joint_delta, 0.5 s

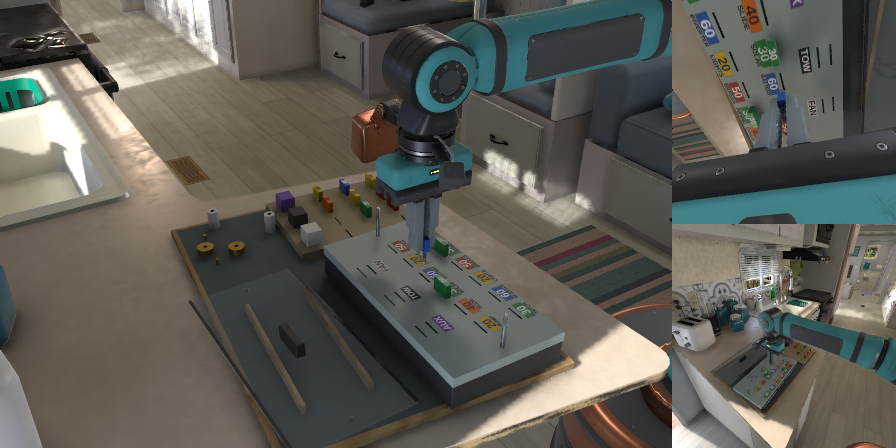R joints 22 10 82 0 89 87, 705 -260 114, -1 0 -100, 95 -33 0, 7. Camera 1342 208 608, -61 -60 -51, -69 73 -3

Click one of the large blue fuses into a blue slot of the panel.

R493498529503473507493
